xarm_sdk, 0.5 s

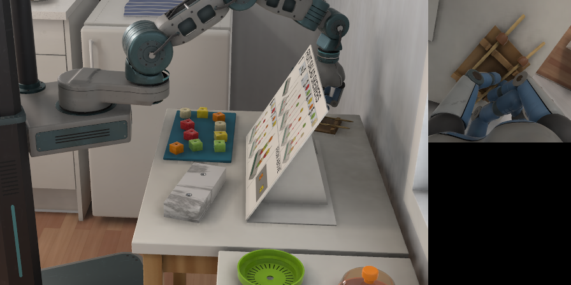R 687 -137 25, -3 2 -100, 69 73 0, 0, tips 0 -10 158, -14 0 132, 0 9 158, 23 0 97. Base. Camera -301 -1711 810, 35 83 -43, 92 -38 2
arm.set_servo_cartesian([686.7, -136.9, 24.6, -179.9, -2.1, 136.6])
arm.set_gripper_position(2)
arm.move_thumb(0.0, -10.3, 158.1)
arm.move_index(-13.8, 0.0, 131.5)
arm.move_middle(0.0, 9.1, 157.6)
arm.move_ring(22.7, 0.0, 97.5)
base.move(0.0, 0.0, 0.0)

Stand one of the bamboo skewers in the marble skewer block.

arm.set_servo_cartesian([659.9, -124.4, 80.4, -176.5, 1.6, 131.3])
arm.set_gripper_position(0)
arm.move_thumb(0.0, -2.9, 154.4)
arm.move_index(-16.8, 0.0, 129.5)
arm.move_middle(0.0, 1.2, 153.7)
arm.move_ring(23.4, 0.0, 98.3)
base.move(0.1, 0.0, 0.0)
